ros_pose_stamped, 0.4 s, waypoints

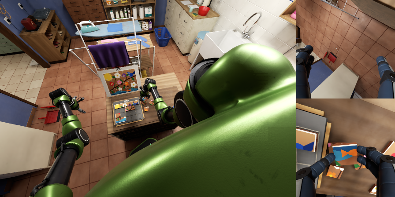R 503 -311 77, 1 -5 -100, -4 -100 5, 43, tips 0 -30 145, 12 30 146, -12 30 146. L 728 220 214, 48 0 -88, -88 0 -48, 126, tips 0 75 145, 12 -74 147, -12 -74 147. Base. Head -37 61. Camera 88 -40 987, 38 -29 -88, -60 -80 0
right_pose: {position: {x: 0.5032, y: -0.3110, z: 0.0770}, orientation: {x: 0.999, y: -0.019, z: 0.004, w: 0.027}}
right_gripper: {position: 0.0434}
right_thumb: {thumb_x: 0.0000, thumb_y: -0.0302, thumb_z: 0.1451}
right_index: {index_x: 0.0115, index_y: 0.0303, index_z: 0.1463}
right_middle: {middle_x: -0.0115, middle_y: 0.0303, middle_z: 0.1463}
left_pose: {position: {x: 0.7276, y: 0.2203, z: 0.2137}, orientation: {x: -0.685, y: 0.686, z: -0.174, w: 0.174}}
left_gripper: {position: 0.1261}
left_thumb: {thumb_x: 0.0000, thumb_y: 0.0752, thumb_z: 0.1454}
left_index: {index_x: 0.0115, index_y: -0.0741, index_z: 0.1465}
left_middle: {middle_x: -0.0115, middle_y: -0.0741, middle_z: 0.1465}
base: {forward: 0.0000, left: 0.0000, turn_left: 0.000}
head: {pan: -0.641, tilt: 1.069}

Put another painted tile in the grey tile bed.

right_pose: {position: {x: 0.4772, y: -0.2536, z: 0.0831}, orientation: {x: 0.922, y: 0.374, z: 0.068, w: 0.071}}
right_gripper: {position: 0.0284}
right_thumb: {thumb_x: 0.0000, thumb_y: -0.0217, thumb_z: 0.1434}
right_index: {index_x: 0.0115, index_y: 0.0231, index_z: 0.1448}
right_middle: {middle_x: -0.0115, middle_y: 0.0232, middle_z: 0.1447}
left_pose: {position: {x: 0.7273, y: 0.2203, z: 0.2139}, orientation: {x: -0.685, y: 0.685, z: -0.175, w: 0.175}}
base: {forward: -0.0001, left: -0.0001, turn_left: 0.000}
head: {pan: -0.640, tilt: 1.068}
